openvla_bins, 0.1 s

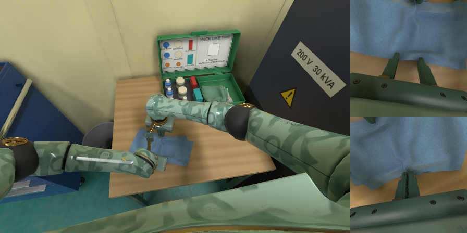R -62 79 734, 0 57 82, -97 -19 13, 2. L -79 185 683, 9 21 97, 97 20 -13, 40. Base. Head -11 56. Camera 687, 0 -56 -83

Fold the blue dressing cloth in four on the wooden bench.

129 128 128 128 128 128 12 128 128 128 128 128 128 93 128 128 128 128 128
